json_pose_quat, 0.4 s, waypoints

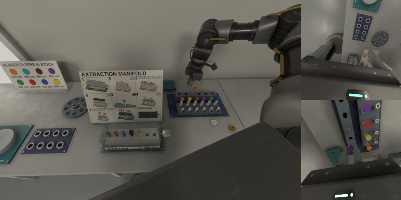R 502 -427 145, 1 0 -100, -94 34 0, 15. L 420 419 380, -1 0 -100, 92 -39 0, 110. Base. Head -21 52. Camera 121 -28 627, 57 -22 -79, -36 -93 0
{"right": {"position": [0.502, -0.427, 0.145], "rotation": [0.003, -0.576, 0.818, -0.001], "gripper": 0.015}, "left": {"position": [0.420, 0.419, 0.380], "rotation": [0.000, -0.833, -0.553, 0.003], "gripper": 0.110}, "base": [0.000, 0.000, 0.000], "head": [-0.370, 0.907]}

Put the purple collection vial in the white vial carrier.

{"right": {"position": [0.474, -0.362, 0.205], "rotation": [0.002, -0.576, 0.817, 0.002], "gripper": 0.012}, "left": {"position": [0.421, 0.419, 0.380]}, "head": [-0.369, 0.906]}
